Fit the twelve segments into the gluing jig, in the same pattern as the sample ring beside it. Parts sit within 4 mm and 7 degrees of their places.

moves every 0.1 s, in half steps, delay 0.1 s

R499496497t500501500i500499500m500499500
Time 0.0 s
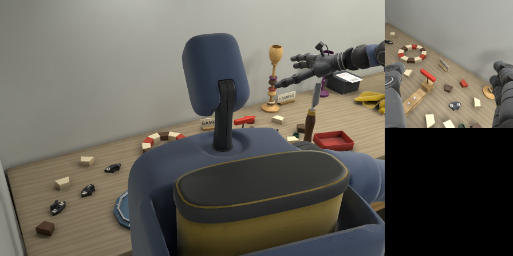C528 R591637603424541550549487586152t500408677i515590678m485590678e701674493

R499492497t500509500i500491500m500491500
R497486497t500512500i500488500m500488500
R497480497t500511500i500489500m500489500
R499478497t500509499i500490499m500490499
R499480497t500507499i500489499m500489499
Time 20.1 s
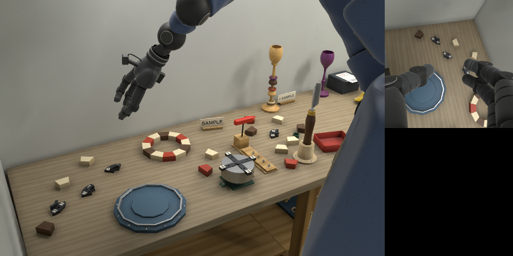C528 R445632529443582508492484598053t500461677i515537678m485537678e576516573

R395506522501530503500e409524448
R395514522502528505500e406532446
R397524521502528505500
R401538518501528503500
R408552517501528503500
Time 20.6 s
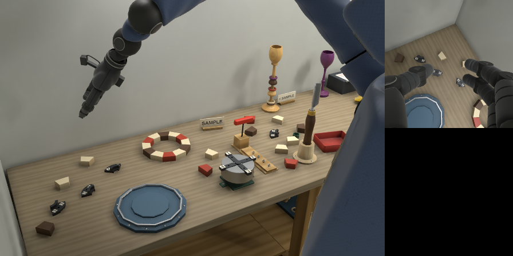C528 R417637537446581523518484597054t500461677i515537678m485537678e552525559

R417564516503528503500
R426576514503528503500
R437584510503528503500
R449594508503528503500e415586448
R457598508503528503500e421590451
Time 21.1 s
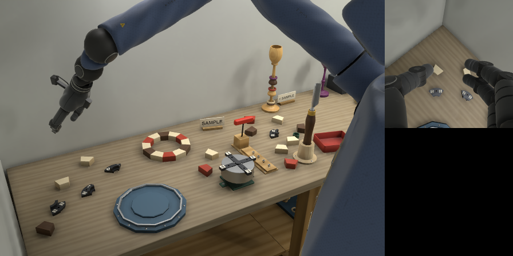C528 R397657542453581536542484589054t500461677i515537678m485537678e528544546

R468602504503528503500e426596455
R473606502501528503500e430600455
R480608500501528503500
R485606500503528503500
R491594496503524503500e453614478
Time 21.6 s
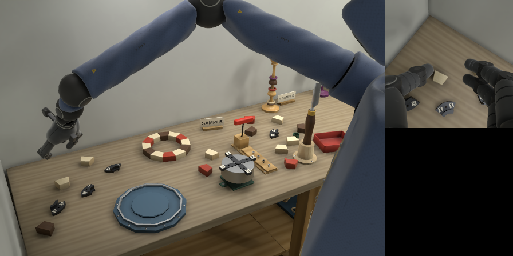C528 R390682544462580546562484577054t500461677i515537678m485537678e514563537

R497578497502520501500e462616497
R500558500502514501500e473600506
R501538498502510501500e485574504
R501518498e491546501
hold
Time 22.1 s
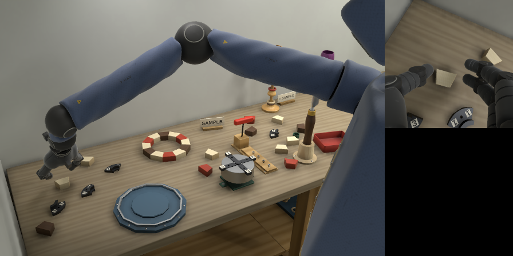C528 R388702544470579553574484565054t500461677i515537678m485537678e506589535

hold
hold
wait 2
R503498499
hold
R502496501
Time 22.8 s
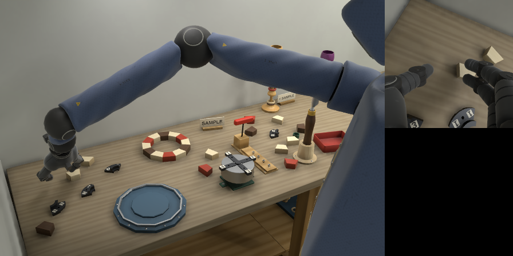C528 R388703544470579553574484565054t500461677i515537678m485537678e506589535

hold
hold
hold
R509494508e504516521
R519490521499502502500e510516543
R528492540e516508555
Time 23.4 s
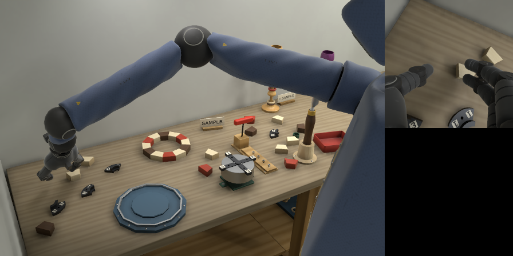C528 R389702545470579553574484565054t500461677i515537678m485537678e507590540

R533496545500502500500
R529500539
R518502523500502500500
R509504508
hold
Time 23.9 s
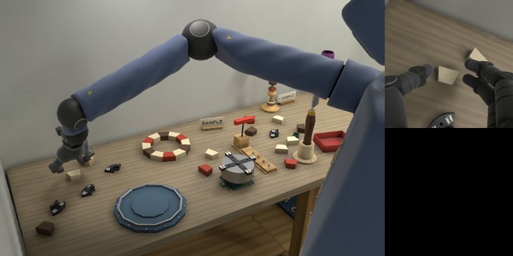C528 R396702554470579553575485564054t500461677i515537678m485537678e511588549

hold
hold
R501510498
R498526499t500501500
R498534499500502500500t500504499i500497499m500497499
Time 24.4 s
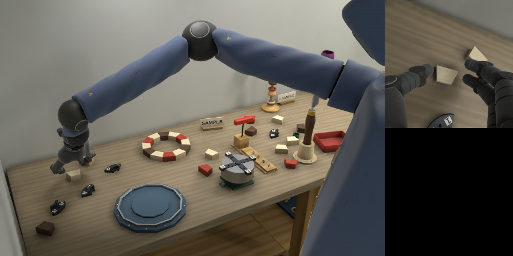C528 R396706555471579554575485564054t500461677i515537678m485537678e510591549

R499530497t500504500i500497500m500497500
R502522496t500511500i500489500m500489500
R502512496t500502500i500499500m500499500
Rt500502500i500498500m500498500
Rt500501500i500499500m500499500
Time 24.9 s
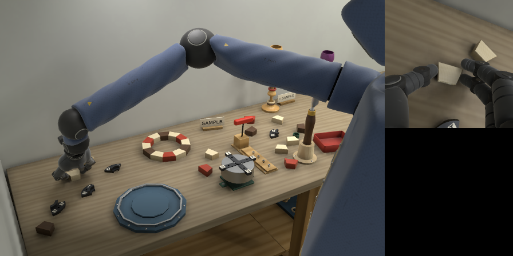C528 R396711555471579554576485563042t500467676i515532678m485532678e509595548

Rt500505500i500496500m500496500
Rt500503500i500497500m500497500
Rt500504500i500495500m500495500
Rt500502500i500499500m500498500
R501494498t500503499
R501480498500498500500m500498499
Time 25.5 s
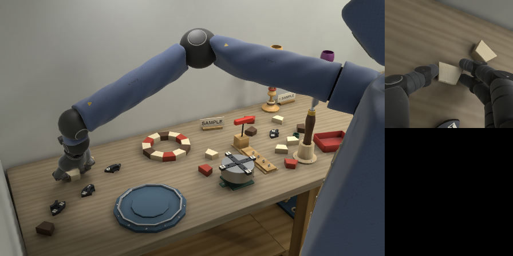C528 R396711555471579554576485563035t500471677i515527678m485530678e509595548

R503464497501496498500t500505499i500498500m500495499
R509454493501486498500
R520454485500476500500
R533454475500468500500t500504499m500494499
R544460464500464500500t500505498i500498499m500493498
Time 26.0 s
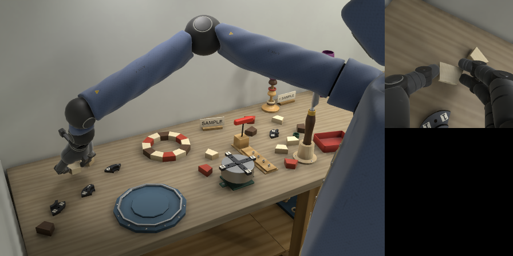C528 R398702553465579550567484572033t500472677i515526678m485530678e513586554

R551470457500462500500i500498499m500492498
R555480454501462498500t500506498i500497499
R555486454499460497500t500507498m500491497
R553490453499460497500e545468552
R555492454498462499500i500498500m500491498
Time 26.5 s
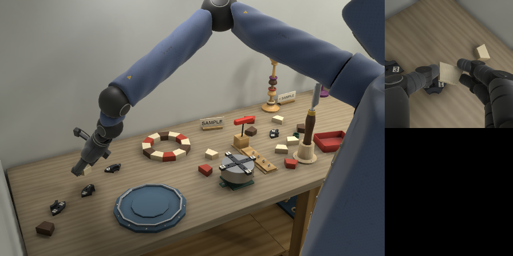C528 R412696540448579533534483592031t500473676i515523677m485530678e528570571

R555494452500462500500
R555498452501460498500
R554498451499460497500
R553498453498460499500
R553500453500462500500
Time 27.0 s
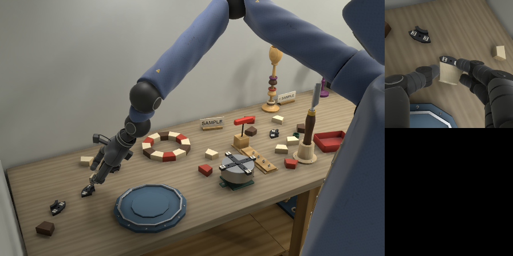C528 R425695528441579516503483598030t500473676i515521677m485530678e536566580

R553502453500462500500e537498540
R553502453499460497500m500489497
R553502453499460497500
R553502453500460500500
R551506452500460500500
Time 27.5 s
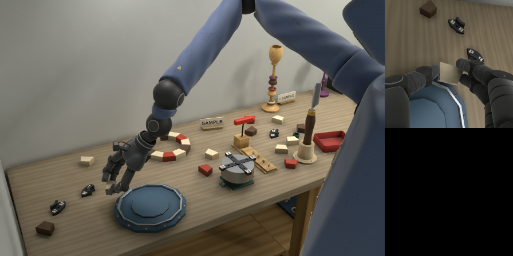C528 R440696514439579493465482592030t500473676i515521677m485530678e548565592

R548510453498460499500
R543514460498466499500e520520528
R536516467500472500500
R523518477500478500500
R512516488498484499500
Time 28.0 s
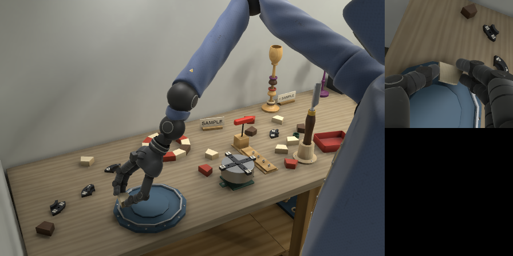C528 R451700504443579476441481578030t500473676i515521677m485530678e552569598

hold
hold
hold
hold
hold
R499516497
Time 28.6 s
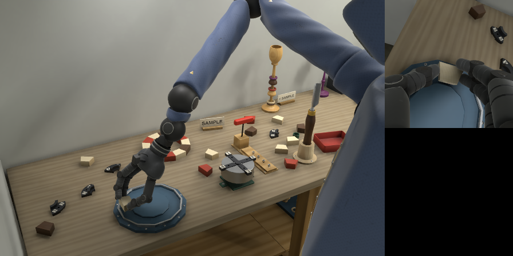C528 R451701504445579474438482577030t500473676i515521677m485530678e553570599

R501532498
R501534498
R501524498
R502516496
R502512496
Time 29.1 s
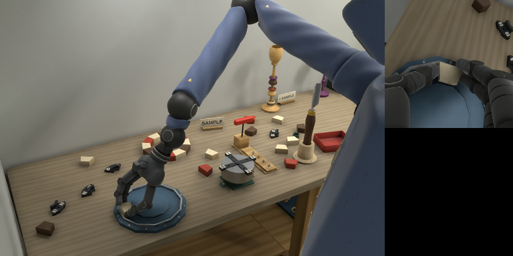C528 R451708504445579474438482577030t500473676i515521677m485530678e551576599

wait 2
Rt500503499m500495499
R499500497t500499500m500499500
R499498497t500498500i500502500m500501500
R500494496t500497500i500503500m500503500
R502484496t500497500i500505500m500504500
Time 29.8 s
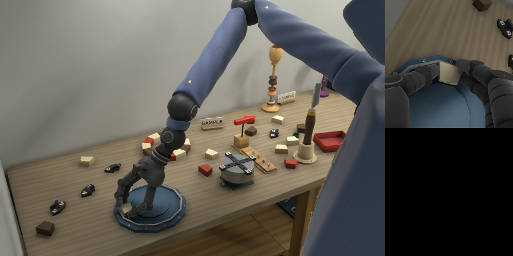C528 R451709504445579474438482577033t500471676i515522677m485531678e550576599

R499472497t500492500i500512501m500508500e506478496
R487458494502506501500i500512501m500506500e498468484
R471450487503512499500t500498500i500505501m500499500
R444460478501520498500i500501500m500495499
R420474474500528500500i500499500m500495500
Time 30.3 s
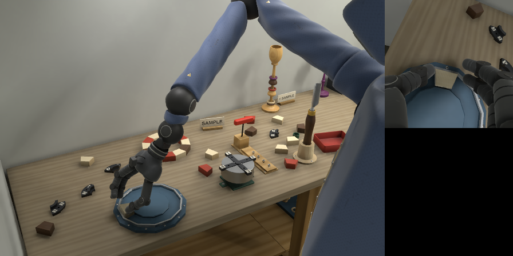C528 R448701503444579477442482579049t500464676i515533678m485538678e550570596

R408488471502532501500
R406492471502532501500
R407494469502530501500
R409494469502530501500e429512411
R408498471501532503500e431516407
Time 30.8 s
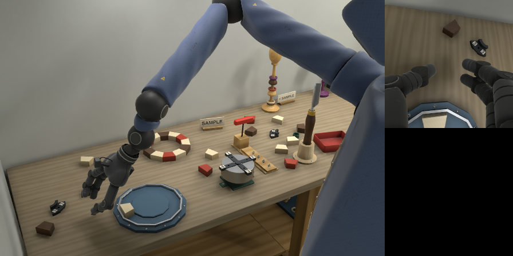C528 R422697496440580494467482593044t500466676i515533678m485533678e529569572

R406500471501532503500e432528405
R407504469502532501500
R409504469502532501500
R420510474502528501500
R435514479503524503500
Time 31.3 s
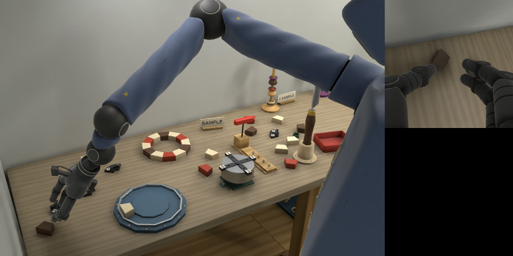C528 R397699489441580511494482598044t500466676i515533678m485533678e513577547

R456516486503518503500
R477518492501512503500
R491510496
hold
R503498499
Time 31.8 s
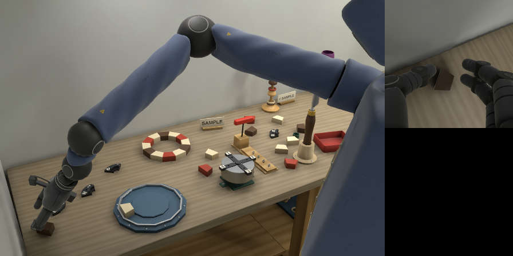C528 R388703487442579518506482598044t500466676i515533678m485533678e508583538

hold
hold
R504500500500502500500
R507502499500504500500
R509504499500504500500
